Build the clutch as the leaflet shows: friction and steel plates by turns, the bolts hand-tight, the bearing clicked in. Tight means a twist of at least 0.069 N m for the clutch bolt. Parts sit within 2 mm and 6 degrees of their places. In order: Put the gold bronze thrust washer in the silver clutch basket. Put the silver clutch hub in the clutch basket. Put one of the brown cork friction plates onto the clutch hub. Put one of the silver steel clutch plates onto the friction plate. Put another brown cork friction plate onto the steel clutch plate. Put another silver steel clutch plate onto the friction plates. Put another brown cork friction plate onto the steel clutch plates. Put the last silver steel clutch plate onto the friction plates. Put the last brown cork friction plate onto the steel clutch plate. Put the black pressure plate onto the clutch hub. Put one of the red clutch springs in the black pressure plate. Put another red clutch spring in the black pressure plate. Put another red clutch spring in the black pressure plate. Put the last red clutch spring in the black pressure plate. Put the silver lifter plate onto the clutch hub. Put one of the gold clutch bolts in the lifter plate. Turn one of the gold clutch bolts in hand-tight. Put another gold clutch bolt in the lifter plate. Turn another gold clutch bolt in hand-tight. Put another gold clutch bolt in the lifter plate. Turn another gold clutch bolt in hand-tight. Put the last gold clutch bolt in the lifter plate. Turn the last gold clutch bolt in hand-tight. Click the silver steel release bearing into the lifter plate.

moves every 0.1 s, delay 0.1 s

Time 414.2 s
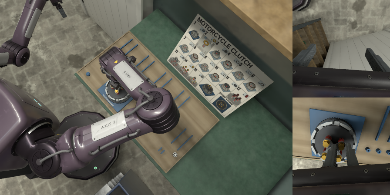C575 R474740328500600500592500461019e508630275 L393736434500600500461500592110e360711355

R500500499500445500500e500502502
R500499499500445500500
R500499498501450500481e499501501
R499499498501469500500
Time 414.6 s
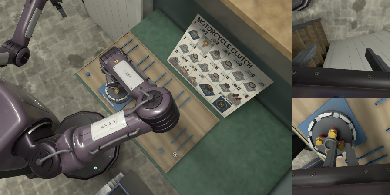C575 R474740328500600500592500540019e508629276 L393736434500600500461500592110e360711355

R500500498500489500500
hold
R500500499500504500500
R499500499500523500500
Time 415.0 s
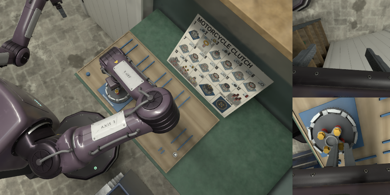C575 R474740328500600500588500547011e508629275 L393736434500600500461500592110e360711355

R499500499500544500500
R500500499500553500500
R500500499500555500500
R500500499500555500500e502510499
